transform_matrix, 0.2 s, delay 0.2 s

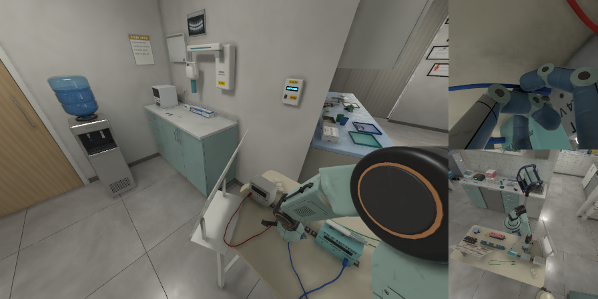R 426 -33 884, 20 -30 -93, 72 -60 35, 14, tips 0 28 100, 8 1 128, -9 1 128. Base. Camera 64 217 1521, 85 7 -52, 8 -100 0
matrix: 0.667 0.718 0.200 0.426 0.740 -0.604 -0.297 -0.033 -0.092 0.346 -0.934 0.884; gripper: 0.014; thumb: 0.000 0.028 0.100; index: 0.008 0.001 0.128; middle: -0.009 0.001 0.128
base: 0.000 0.000 0.000

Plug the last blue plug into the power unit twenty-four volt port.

matrix: 0.683 0.708 0.178 0.431 0.724 -0.626 -0.288 -0.042 -0.093 0.326 -0.941 0.887; gripper: 0.000; index: -0.003 0.001 0.121; middle: 0.002 0.001 0.121
